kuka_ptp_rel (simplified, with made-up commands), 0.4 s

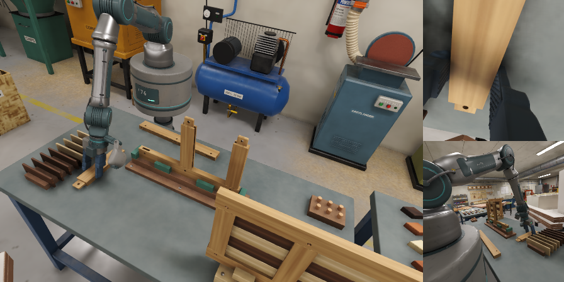R joints -11 61 93 -18 11 30, 661 106 778, 26 -1 -97, 4 100 0, 49. Torso joints 255. Base. Camera 1137 716 1535, -74 -24 -63, -39 92 10

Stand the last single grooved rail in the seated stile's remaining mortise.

PTP_REL {A1 -0.47, A2 -3.03, A3 1.36, A4 0.29, A5 2.48, A6 -1.68}
GRIP(40.4)
